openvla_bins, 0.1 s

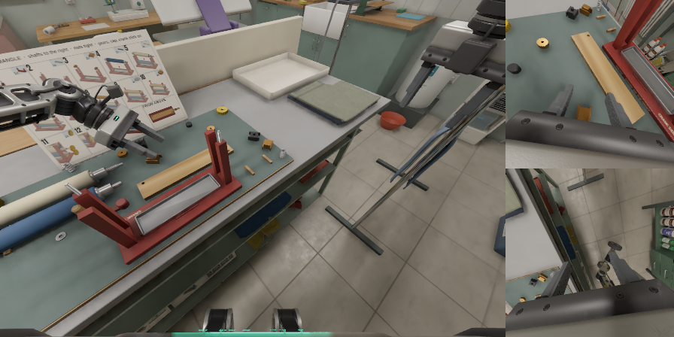R 330 -110 340, 0 64 77, 58 63 -53, 71. L -276 -63 518, 71 45 54, 0 76 -65, 59. Base. Head 0 50. Camera 1309, 0 -64 -77

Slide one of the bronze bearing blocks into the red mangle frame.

128 128 128 128 128 128 165 120 131 131 130 129 129 110 128 128 128 128 128
